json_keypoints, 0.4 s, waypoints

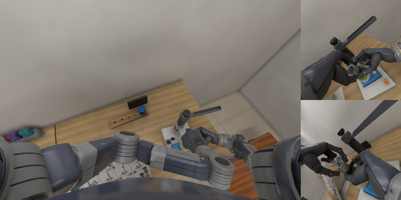R 244 -203 180, -45 89 -7, 89 46 3, 16, tips 18 25 124, 15 68 125, 6 45 63, -10 43 56, -22 41 51. L 236 -195 216, 7 0 -100, -98 -20 -7, 34, tips 15 -22 124, 24 -71 126, 6 -71 125, -10 -40 66, -22 -39 59. Base. Head 0 60. Camera 98 -5 854, 49 0 -87, 0 -100 0
{"right": {"points": [298.9, -309.6, 188.1, 228.2, -211.3, 179.1, 260.6, -194.7, 180.4], "thumb": [18.1, 24.7, 124.3], "index": [15.2, 67.6, 125.1], "middle": [6.4, 44.7, 62.7], "ring": [-10.5, 42.5, 55.7], "little": [-22.0, 41.4, 51.1]}, "left": {"points": [227.6, -195.1, 336.0, 209.5, -200.5, 214.4, 262.5, -189.5, 218.2], "thumb": [15.4, -21.8, 124.4], "index": [23.8, -70.9, 125.9], "middle": [6.3, -71.4, 125.2], "ring": [-9.8, -40.4, 65.6], "little": [-21.7, -39.1, 59.2]}, "base": [0.0, 0.0, 0.000], "head": [0.000, 1.052]}

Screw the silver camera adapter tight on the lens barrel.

{"right": {"points": [299.5, -308.3, 188.0, 235.6, -206.5, 179.2, 254.6, -196.8, 179.9], "thumb": [18.9, 54.9, 114.0], "index": [19.4, 38.8, 114.0], "middle": [6.3, 44.2, 63.1], "ring": [-10.7, 42.8, 55.3], "little": [-21.6, 41.3, 51.4]}, "left": {"points": [228.3, -194.2, 335.6, 219.2, -194.3, 214.7, 253.8, -193.1, 217.0], "thumb": [15.5, -30.7, 122.4], "index": [22.7, -64.9, 124.4], "middle": [6.3, -67.4, 123.8], "ring": [-9.8, -40.4, 62.6], "little": [-20.7, -40.1, 56.2]}, "base": [0.0, 0.1, 0.000], "head": [0.002, 1.051]}
